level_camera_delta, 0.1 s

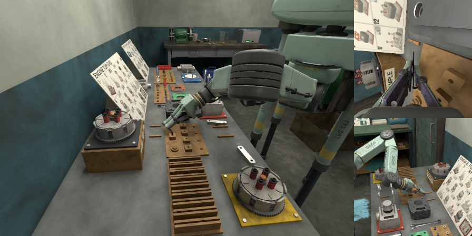R -29 389 602, -77 59 -25, 56 81 18, 5. Base. Camera 431, 0 51 86, 100 -1 0

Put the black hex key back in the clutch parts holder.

R501489501500500500495 B500500500
